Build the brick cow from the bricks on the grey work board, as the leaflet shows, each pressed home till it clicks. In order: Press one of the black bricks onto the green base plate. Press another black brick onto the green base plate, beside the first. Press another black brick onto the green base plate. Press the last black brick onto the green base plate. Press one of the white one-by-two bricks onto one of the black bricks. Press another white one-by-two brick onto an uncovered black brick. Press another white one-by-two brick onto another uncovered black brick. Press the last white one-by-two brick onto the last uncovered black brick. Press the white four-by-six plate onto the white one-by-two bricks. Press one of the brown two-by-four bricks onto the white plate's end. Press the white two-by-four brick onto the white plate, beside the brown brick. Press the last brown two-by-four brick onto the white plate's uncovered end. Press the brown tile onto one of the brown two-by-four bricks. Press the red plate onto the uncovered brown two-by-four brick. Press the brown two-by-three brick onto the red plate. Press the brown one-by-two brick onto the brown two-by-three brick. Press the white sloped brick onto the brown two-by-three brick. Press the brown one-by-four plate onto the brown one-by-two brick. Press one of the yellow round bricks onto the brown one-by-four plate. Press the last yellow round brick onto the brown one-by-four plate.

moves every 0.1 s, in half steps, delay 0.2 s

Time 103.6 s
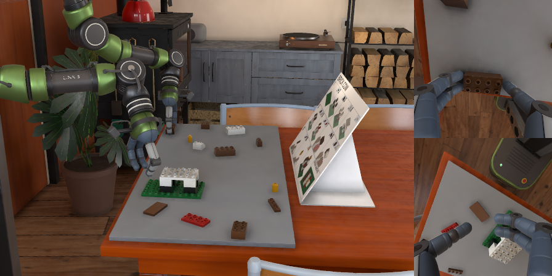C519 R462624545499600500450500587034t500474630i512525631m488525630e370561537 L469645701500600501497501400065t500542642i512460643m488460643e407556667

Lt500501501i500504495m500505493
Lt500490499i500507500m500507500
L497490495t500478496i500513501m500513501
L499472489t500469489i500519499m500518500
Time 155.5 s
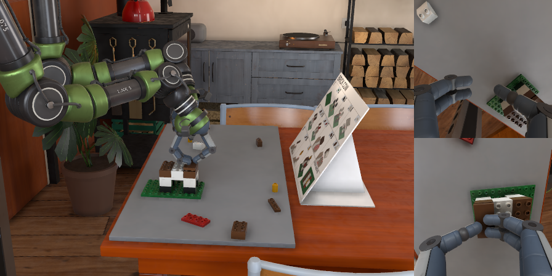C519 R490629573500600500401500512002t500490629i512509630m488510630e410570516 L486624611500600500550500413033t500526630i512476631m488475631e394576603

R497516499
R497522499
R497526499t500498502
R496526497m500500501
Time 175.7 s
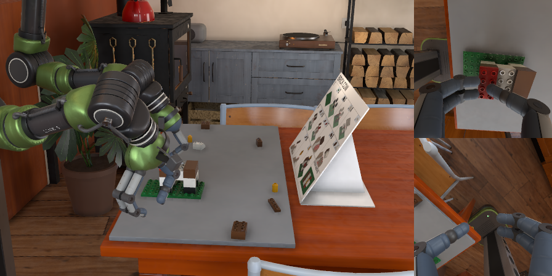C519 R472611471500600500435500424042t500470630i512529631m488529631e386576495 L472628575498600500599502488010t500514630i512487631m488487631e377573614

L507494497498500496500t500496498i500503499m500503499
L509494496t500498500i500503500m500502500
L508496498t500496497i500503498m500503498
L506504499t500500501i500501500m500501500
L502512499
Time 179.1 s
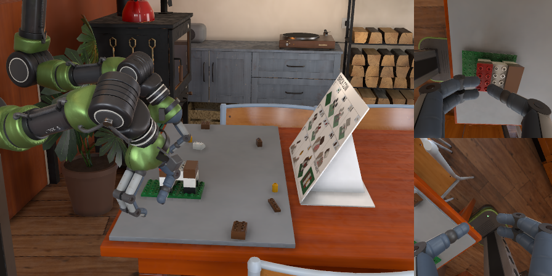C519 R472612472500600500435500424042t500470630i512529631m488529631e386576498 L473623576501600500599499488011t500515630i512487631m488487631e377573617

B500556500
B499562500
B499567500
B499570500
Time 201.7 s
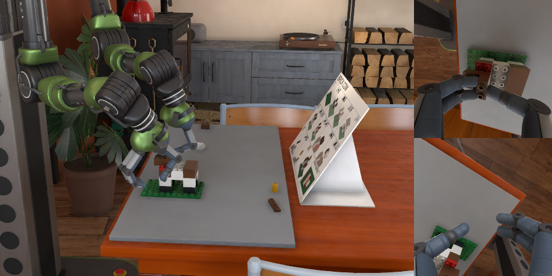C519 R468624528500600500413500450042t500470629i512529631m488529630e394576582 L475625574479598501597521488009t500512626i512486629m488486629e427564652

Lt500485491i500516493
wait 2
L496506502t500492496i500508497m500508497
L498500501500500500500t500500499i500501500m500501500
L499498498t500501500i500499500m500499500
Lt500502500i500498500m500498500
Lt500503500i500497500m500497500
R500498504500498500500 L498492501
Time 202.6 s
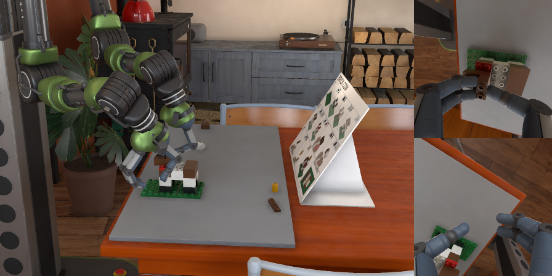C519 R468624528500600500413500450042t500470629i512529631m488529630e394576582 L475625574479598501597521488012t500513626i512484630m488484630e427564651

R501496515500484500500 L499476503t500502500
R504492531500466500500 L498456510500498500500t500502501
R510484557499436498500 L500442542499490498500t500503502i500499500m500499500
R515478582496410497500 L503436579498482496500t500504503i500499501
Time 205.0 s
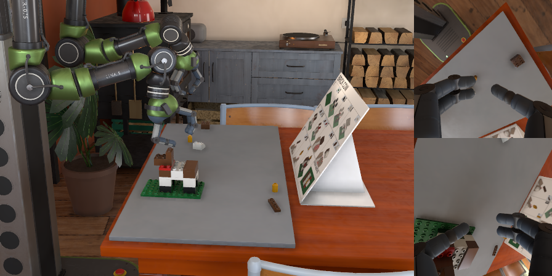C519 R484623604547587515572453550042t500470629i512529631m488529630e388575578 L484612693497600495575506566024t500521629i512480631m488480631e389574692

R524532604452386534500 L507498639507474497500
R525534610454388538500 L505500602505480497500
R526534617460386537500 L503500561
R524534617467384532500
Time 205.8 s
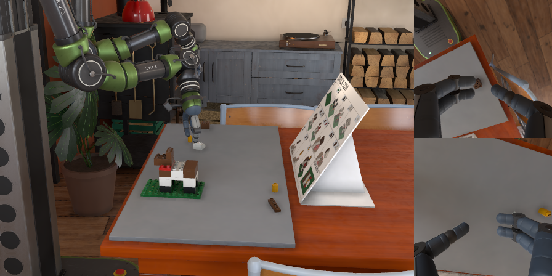C519 R491635637503600501470499595042t500470629i512529631m488529630e417571599 L486612727500600499558501581024t500521629i512480631m488480631e396575687

R515530577502404499500
R509522556504428498500
R504514531504458498500
hold
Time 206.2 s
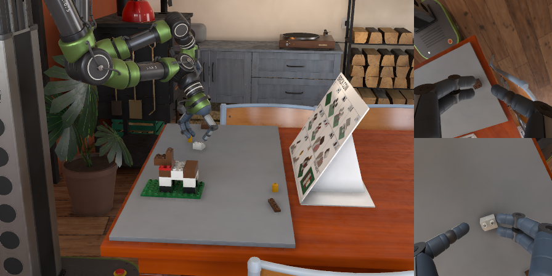C519 R494640653499600498418500558042t500470629i512529631m488529630e419569605 L486612727500600499558501581024t500521629i512480631m488480631e396575687

hold
hold
R499498498
hold
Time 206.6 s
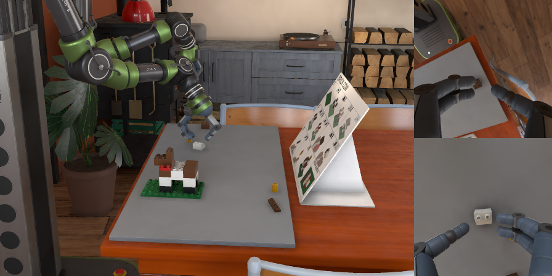C519 R495642657500600499409500542042t500470629i512529631m488529630e419569605 L486612727500600499558501581024t500521629i512480631m488480631e396575687

hold
hold
R498498496
L498498496
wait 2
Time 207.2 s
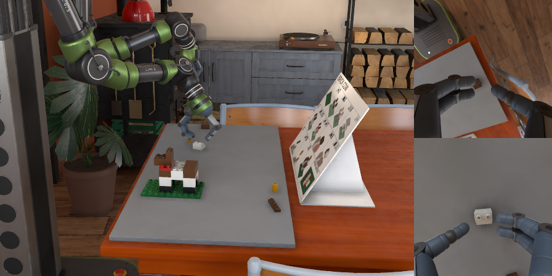C519 R495642657500600499409500542042t500470629i512529631m488529630e419569605 L486612727500600499558501581024t500521629i512480631m488480631e396575687

hold
R497514499 Lt500496500i500504500m500504500
R496528500 L497500499t500495498i500503499m500504499
R496536500 Lt500497500i500503500m500503500
R497534499502498499500 Lt500495497i500504498m500504498
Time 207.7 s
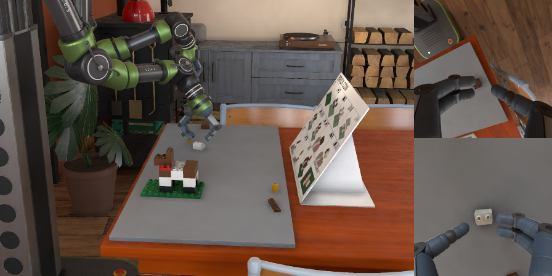C519 R495642657500600500409500542042t500470629i512529631m488529630e419569605 L486612727500600499558501581023t500521629i512481631m488481631e396575687

R497526499 Lt500490495i500508497m500508497
R497518499 Lt500498500i500501500m500502500
R497508499500500500500 Lt500503503i500498502m500498502
Lt500506504i500496502m500496502
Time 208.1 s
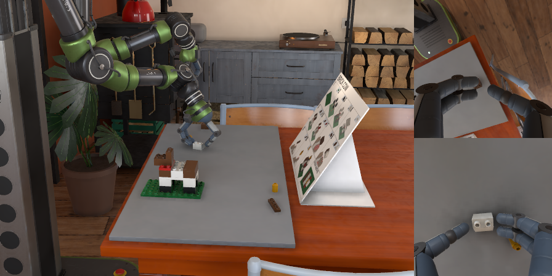C519 R495648657500600500409500541042t500470629i512529631m488529630e420569605 L486612727500600499558501581010t500514627i512486629m488486629e396575687

hold
hold
R499498498
hold
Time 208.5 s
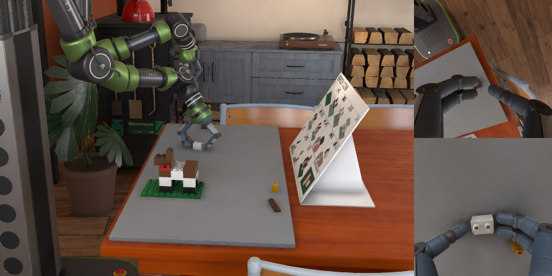C519 R494649657500600500409500541042t500470629i512529631m488529630e420569606 L486612727500600499558501581015t500517629i512484630m488484631e396575687

Rt500505500i500495500m500495500
hold
Rt500505500i500495500m500495500
Rt500505500i500495500m500495500
Rt500505500i500495500m500495500
Rt500502500i500495500m500495500
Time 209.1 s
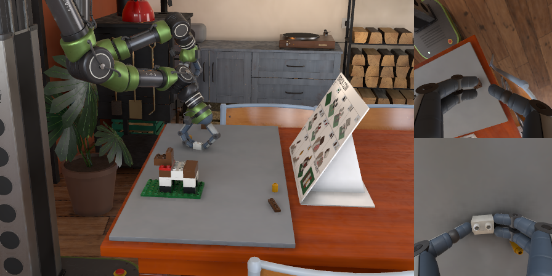C519 R495649657500600500409500541032t500475629i512524631m488524630e420569606 L486612727500600499558501581015t500517629i512484631m488484631e396575687

Rt500502499i500498499m500499499
Rt500506496i500496497m500496498
Rt500511494i500493496m500494497
hold
R499488498500504500500i500492497m500492497
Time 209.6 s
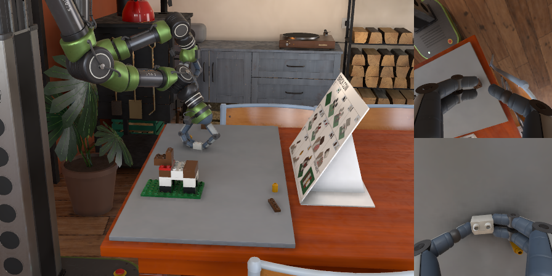C519 R495649657500600500409500541027t500477629i512522631m488522630e420569606 L486612727500600499558501581015t500517629i512484631m488484631e396575687

R498472496500510500500
R494456483500532500500
R486450462500564500500
R480452441500594500500
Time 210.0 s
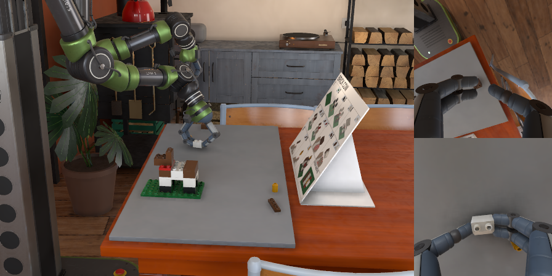C519 R495647657500600500410500544026t500478628i512522630m488522630e420569606 L486612727500600499558501581015t500517629i512484631m488484631e396575687

R476458427502612499500
R472462420504620498500
R471464414508622494500
R470464410516620488500
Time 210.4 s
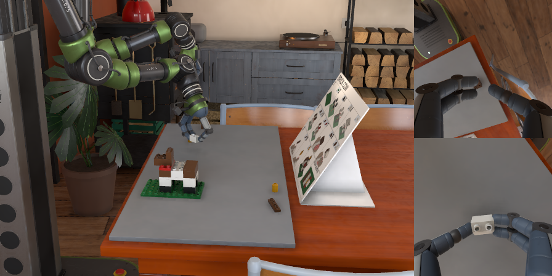C519 R492640649500600501441499581026t500478628i512522630m488522630e419569604 L486612727500600499558501581015t500517629i512484631m488484631e396575687

R468466407530616479500
R467466409538614473500
R466468412545612469500
R467470418547610473500
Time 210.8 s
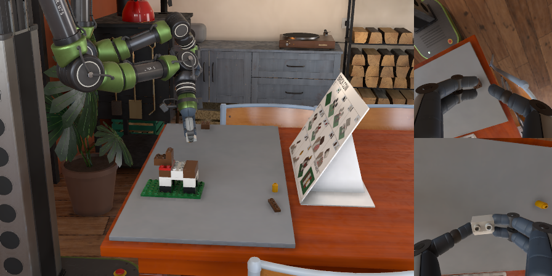C519 R488634635511599509501490600026t500478628i512522630m488522630e415572597 L486612727500600499558501581015t500517629i512484631m488484631e396575687

R470472424548612479500
R474472428548612488500
R476474432547614495500
R477474435546616502500
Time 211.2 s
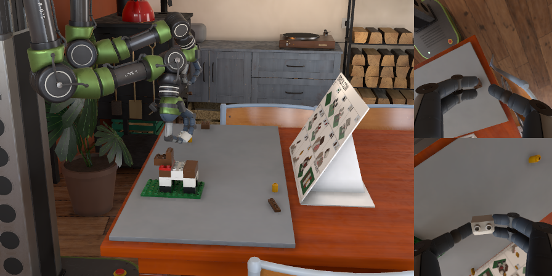C519 R484629623535592520554463576026t500478628i512522630m488522630e400576584 L486612727500600499558501581015t500517629i512484631m488484631e396575687

R477476438544616508500
R477474438542616513500
R478474437541614520500
R479472434539614525500
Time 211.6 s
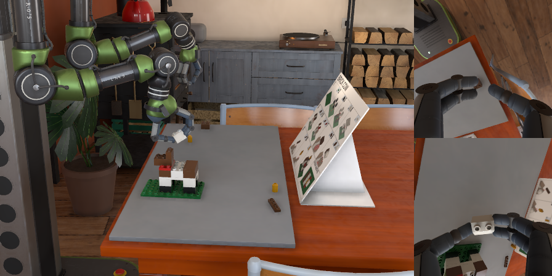C519 R481625613546587517585451519026t500478628i512522630m488522630e390576578 L486612727500600499558501581015t500517629i512484631m488484631e396575687

R479472434538614528500
R478470431535614532500t500509497m500492496
R476470427533614535500
R475472421528614540500
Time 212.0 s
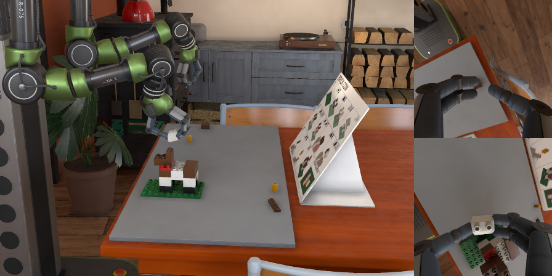C519 R478621602542591508583466455026t500478628i512522630m488522630e384575579 L486612727500600499558501581015t500517629i512484631m488484631e396575687

R475476417524614544500
R474482410520612546500
R472490407516610546500
R475500417508596540500
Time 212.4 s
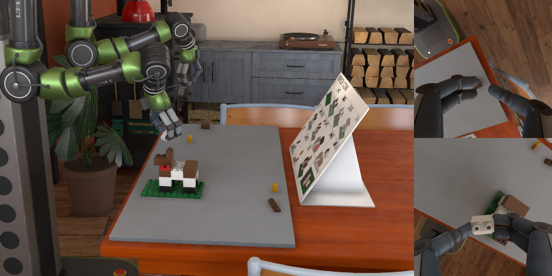C519 R474617589524597501544491410026t500478629i512522630m488521630e383575581 L486612727500600499558500581015t500517629i512484631m488484631e396575687

R480508436504574531500
R485510460501548520500
R492508479500526509500
hold
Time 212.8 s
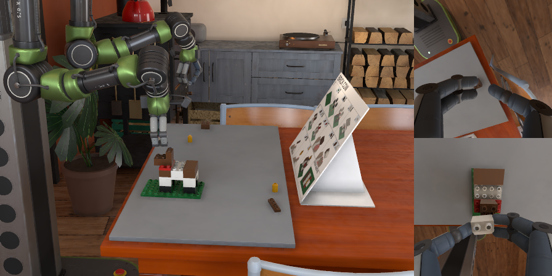C519 R470617577503600501496501400026t500478629i512522630m488521630e386575583 L486612727500600500558500581015t500517629i512484631m488484631e396575687

R497502499498504501500
hold
hold
R500504500497500499500
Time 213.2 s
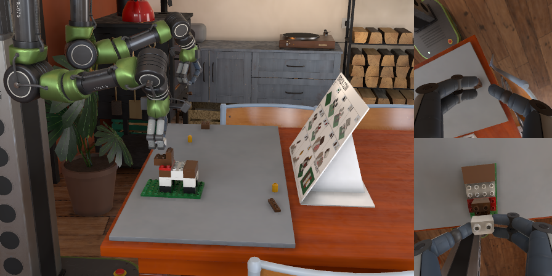C519 R469618575500600500488500401026t500478629i512522630m488521630e386575583 L486612727500600500558500581015t500517629i512484631m488484631e396575687

R502508499
R500518500497500499500
R500524500
R498528501
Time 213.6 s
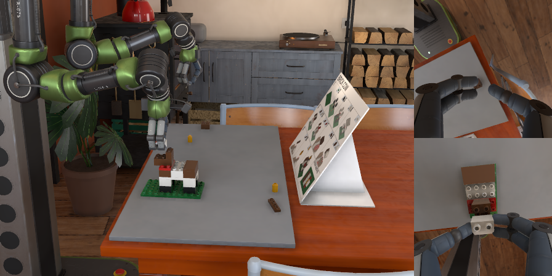C519 R470619575500600499488499401026t500478629i512522630m488521630e386575583 L486612727500600500558500581015t500517629i512484631m488484631e396575687

R500526500
R499522498
R499518498
R497516499
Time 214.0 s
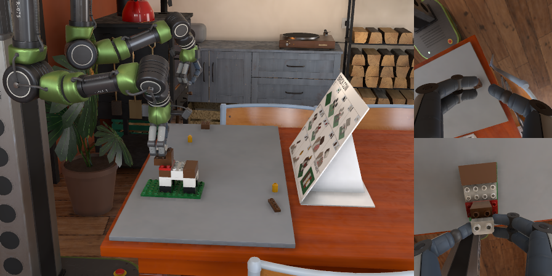C519 R470623575500600499488499401026t500478629i512522630m488521630e385575583 L486612727500600500558500581015t500517629i512484631m488484631e396575687

R496520500
R494522501
R493524499
R493520499500500500500
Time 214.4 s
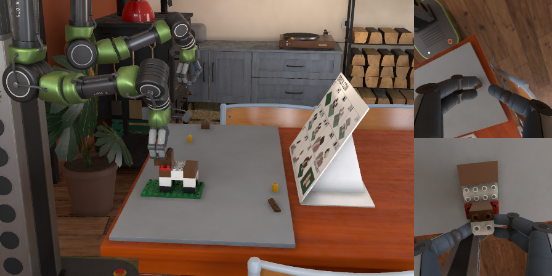C519 R470625575501600498488499401026t500478629i512521630m488521629e385575583 L486612727500600499558500581015t500517629i512484631m488484631e396575687

Rt500509496m500493499
hold
hold
R497508499t500505498i500496499m500496499 L499490498
R499500498t500500501i500500501m500499500 L499480498
